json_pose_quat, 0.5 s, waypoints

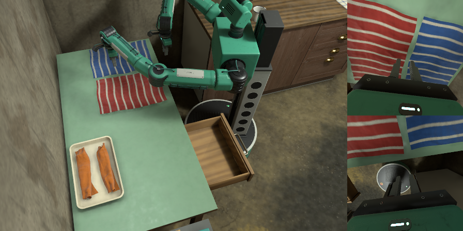R 438 -108 941, 0 -1 -100, 31 -95 1, 23. L 744 -7 940, -1 -1 -100, 31 -95 1, 26. Base. Camera 438 1286 2139, -3 -60 -80, -100 2 2
{"right": {"position": [0.438, -0.108, 0.941], "rotation": [0.005, 0.988, 0.156, 0.000], "gripper": 0.023}, "left": {"position": [0.744, -0.007, 0.940], "rotation": [0.004, 0.988, 0.156, -0.005], "gripper": 0.026}, "base": [0.000, 0.000, 0.000]}

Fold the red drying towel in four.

{"base": [0.019, -0.009, -0.015]}
